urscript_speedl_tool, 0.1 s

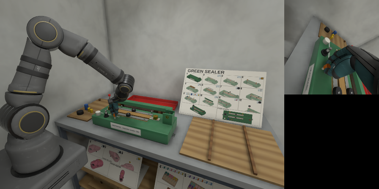R -152 345 668, -3 100 4, -61 -5 79, 8, tips 13 28 104, 20 50 105, 5 47 105. Base. Camera 437, -1 34 94, 100 3 0

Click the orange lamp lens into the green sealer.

speedl(in_tool([0.000, 0.007, 0.002, 0.00, 0.00, 0.00]), a=5)
rq_move(255)
set_thumb([0.000, 0.000, 0.000])
set_index([-0.007, -0.012, -0.008])
set_middle([0.001, 0.009, 0.001])
set_base([0.000, 0.000, 0.00])
